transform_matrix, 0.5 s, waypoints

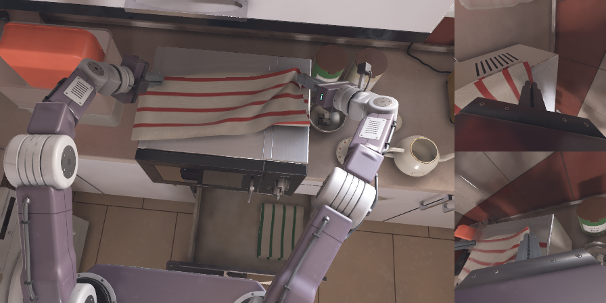R 695 -261 1218, 60 59 -54, 41 -81 -42, 2. L 660 139 1207, 49 -36 -80, 72 -35 60, 4. Camera 158 -109 2122, 32 4 -95, 10 -99 0
right matrix: 0.688 0.407 0.601 0.695 -0.035 -0.809 0.587 -0.261 0.725 -0.425 -0.542 1.218; gripper: 0.002
left matrix: 0.494 0.721 0.485 0.660 0.865 -0.352 -0.358 0.139 -0.087 0.597 -0.798 1.207; gripper: 0.004

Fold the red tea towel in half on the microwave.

right matrix: 0.688 0.406 0.601 0.696 -0.035 -0.809 0.587 -0.261 0.725 -0.424 -0.543 1.218; gripper: 0.000
left matrix: 0.490 0.723 0.486 0.660 0.867 -0.349 -0.356 0.139 -0.088 0.596 -0.798 1.198; gripper: 0.007
